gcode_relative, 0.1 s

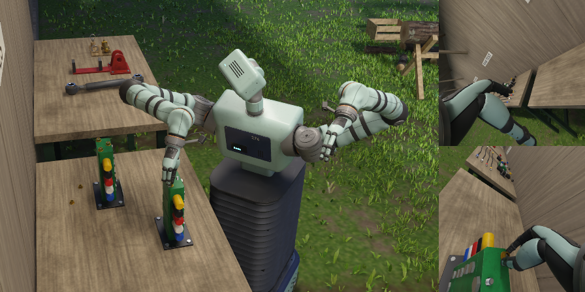R 565 -82 233, 1 -2 -100, 99 11 1, 3, tips 12 28 105, 14 51 106, 5 38 59. L 421 363 400, 33 0 -94, -94 0 -33, 81, tips 13 11 103, 20 -88 105, 5 -90 105. Base. Camera 1702 627 1157, -78 -37 -51, -45 89 4

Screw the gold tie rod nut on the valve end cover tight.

T1 G91 G1 X0.0 Y0.0 Z0.0 A0.0 B0.0 C0.0 S8.4
T1 M100 (thumb) -2.2 0.2 -0.4
T1 M100 (index) 1.7 0.1 -0.5
